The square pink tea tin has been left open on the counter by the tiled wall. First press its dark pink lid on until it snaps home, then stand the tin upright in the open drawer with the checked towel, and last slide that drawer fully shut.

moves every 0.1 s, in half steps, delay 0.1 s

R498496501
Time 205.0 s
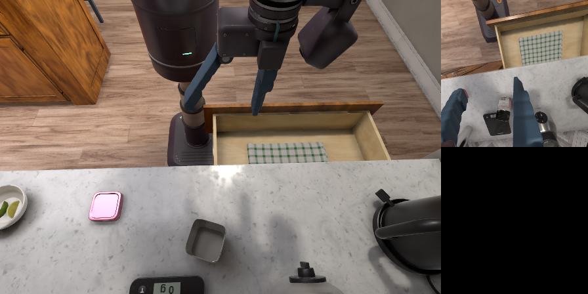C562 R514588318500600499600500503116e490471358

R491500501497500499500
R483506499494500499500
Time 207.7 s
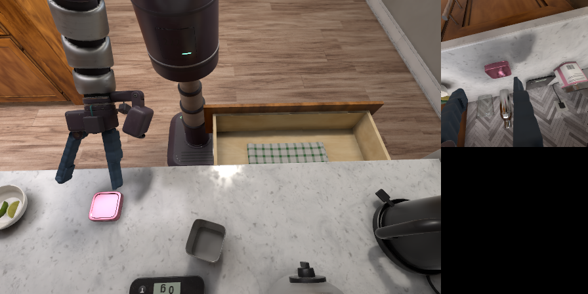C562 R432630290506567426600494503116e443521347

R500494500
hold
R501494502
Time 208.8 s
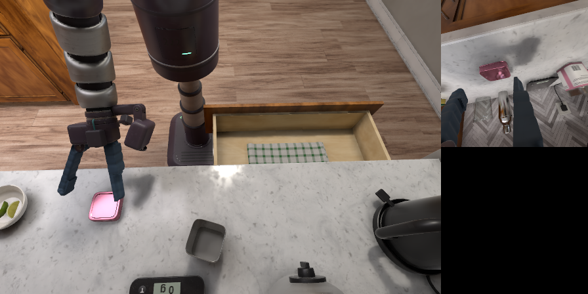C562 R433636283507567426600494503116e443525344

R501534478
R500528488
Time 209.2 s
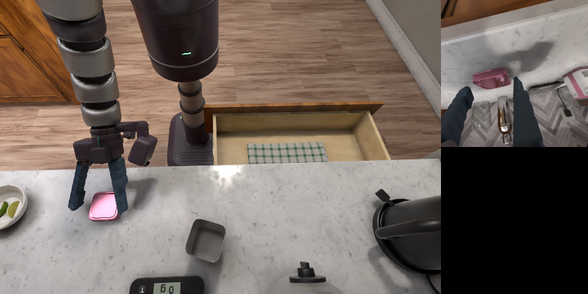C562 R433643277507567426600494503104e441533341

R500504504
hold
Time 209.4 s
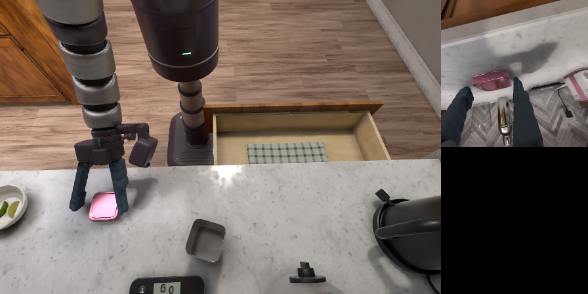C562 R433644277507567426600494503104e440534341

hold
R501496502500500500460
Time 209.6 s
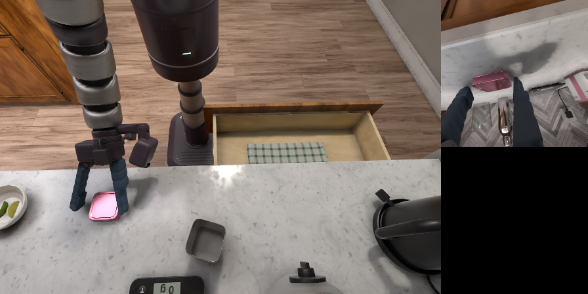C562 R433645277506567426600494503104e440534341

R501496502498500501460
R501498502498500501460
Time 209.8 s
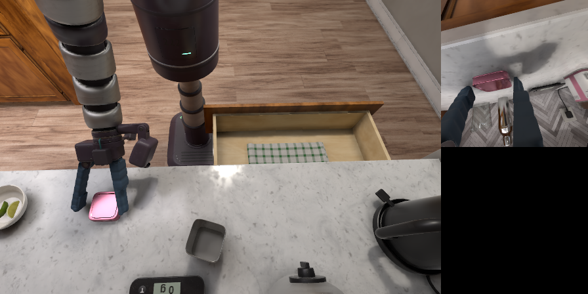C562 R433644277506567426600494503094e440534341

R502498503500500500464
hold
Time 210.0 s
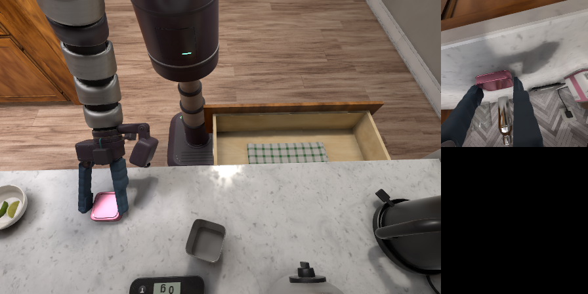C562 R433644277506567426600494503081e441535341

hold
R501498502500500500490
R501498502500500500490
R501498502499500498490
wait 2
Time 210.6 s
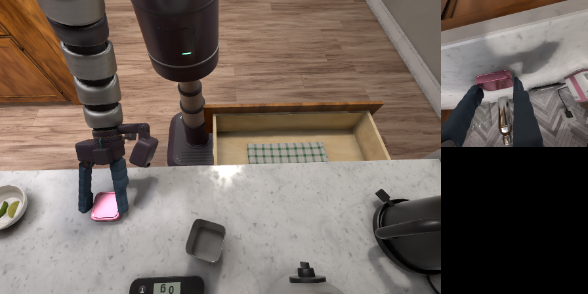C562 R433644277506566426600494503081e441535341

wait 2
R507490500
R513478499500502500500
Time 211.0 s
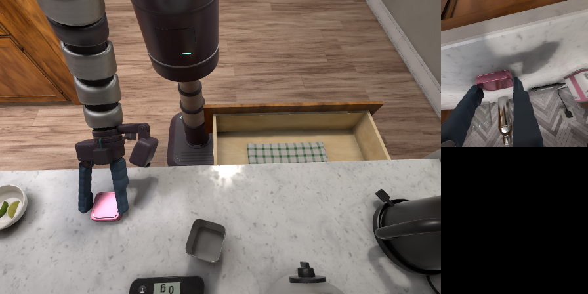C562 R433644278506567426600494503081e441535341

R524462492499504503500
R538450486498506504500
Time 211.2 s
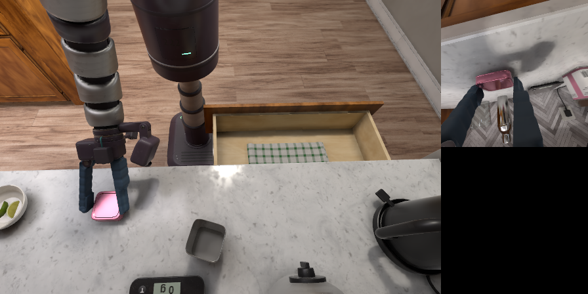C562 R434642277505567426600494502081e442533341

R556440480498506504500
R568436477498508504500
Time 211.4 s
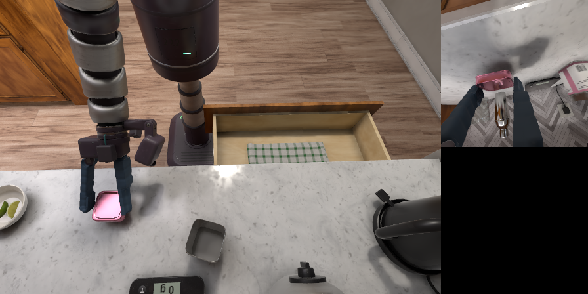C562 R439636275503566425600495500081e449529341

R578438473496510505500
R584442472494510506500
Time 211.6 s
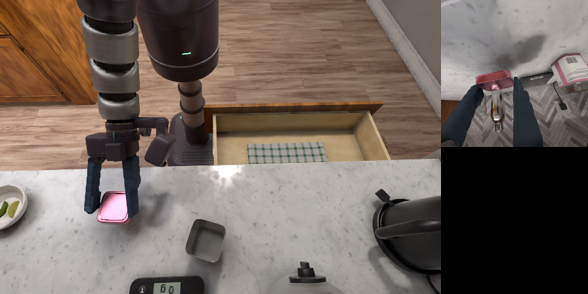C562 R446629273500565424600496497081e459523341

R585444471495512508500
R585444471497512507500
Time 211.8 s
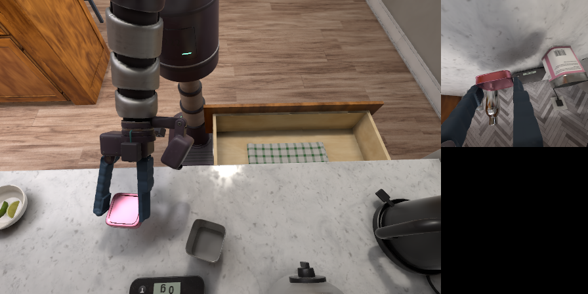C562 R455624269496564423600499493081e472519343

R585444471496512505500e604472527
R584448469494510506500
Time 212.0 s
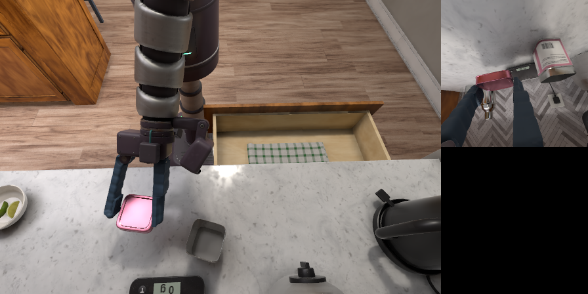C562 R465618266491563423599501489081e485516346

R579460472494510506500
R580472477496508505500
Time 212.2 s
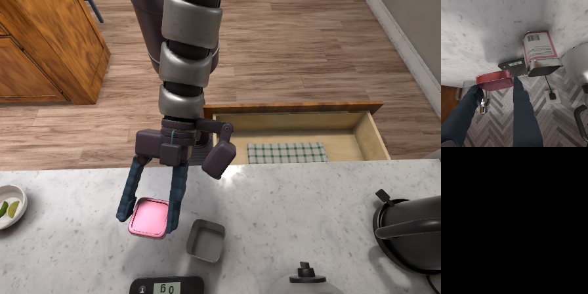C562 R473613262486561422599503484081e496514349

R580482477497506502500
R578488473496506500500
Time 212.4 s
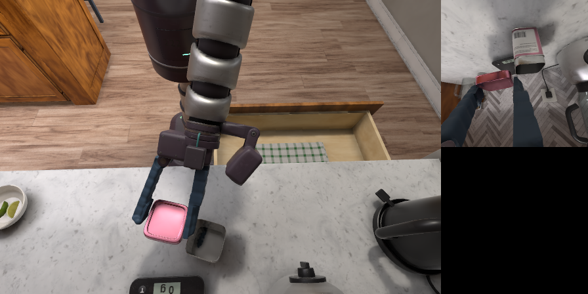C562 R483611260481560422598505481081e506516355

R571496475497508502500
R561496477497508502500
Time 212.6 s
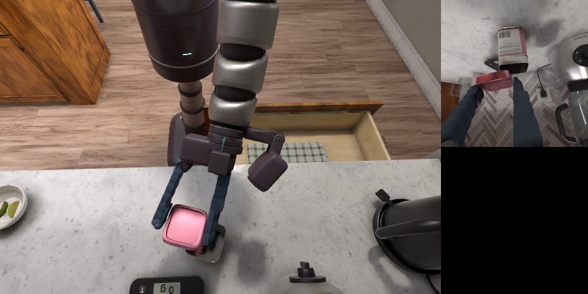C562 R492611257479559422597505478081e510515353

R543494483495506503500
R527496490495504503500
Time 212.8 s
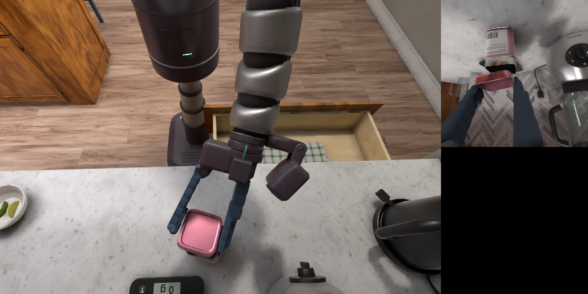C562 R498611254476559423597506475081e513515348

R512492493
R501494497498502501500
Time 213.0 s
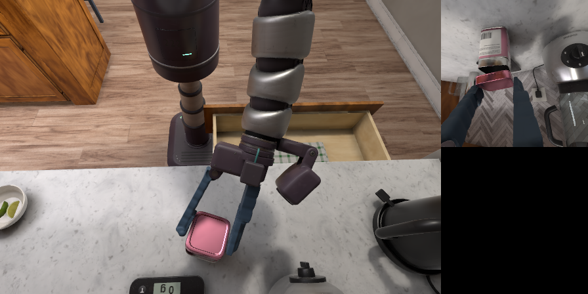C562 R501611253474557422596507473081e515516347

R494496501e495500489
hold
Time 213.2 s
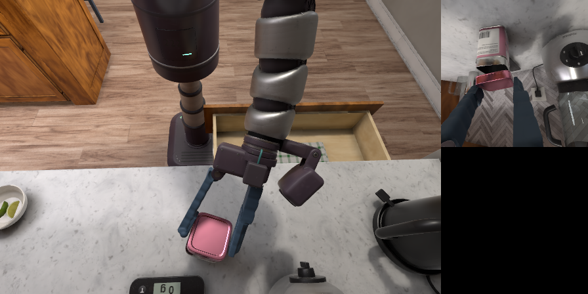C562 R501611253474557422596507473081e516516347

hold
R497496502
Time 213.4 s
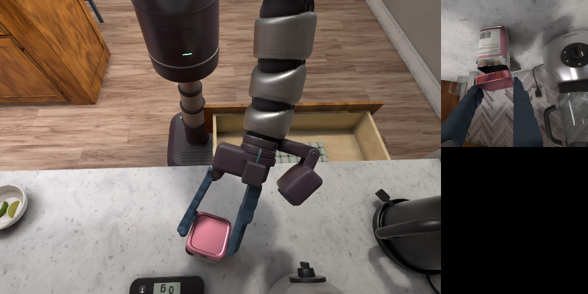C562 R501611253474557422596507473081e515516346

R497500502
R491508501
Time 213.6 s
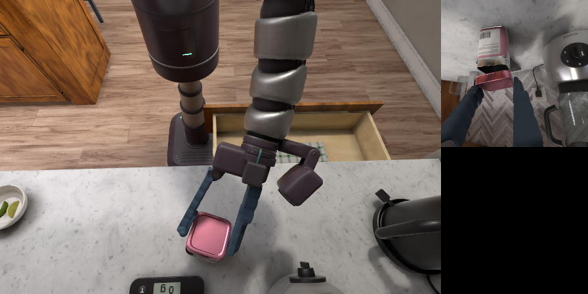C562 R501611253474557422596507473081e515516346

R491516501501500497500
R494518501
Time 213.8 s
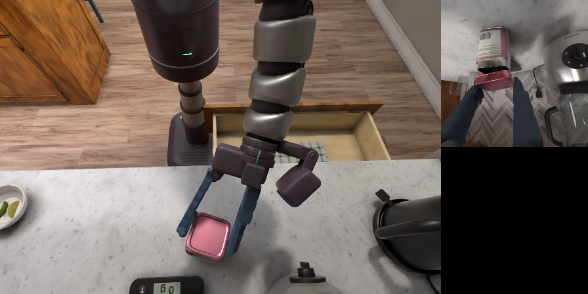C562 R500612253473557422596507473081e515517346

R497514502500498500500
R498510504
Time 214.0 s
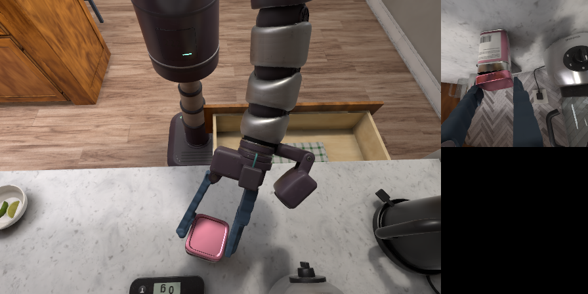C562 R500615253474557422596507473081e515519345

R494504501
R488498496
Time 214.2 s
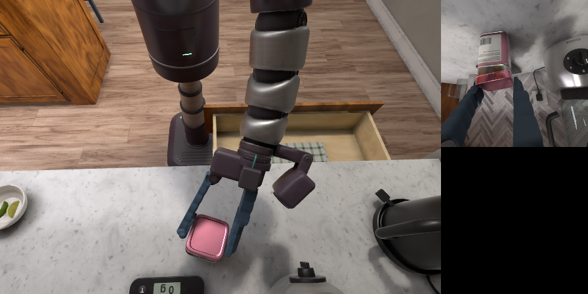C562 R500616253474557422596507474081e515520345

R485498495
hold
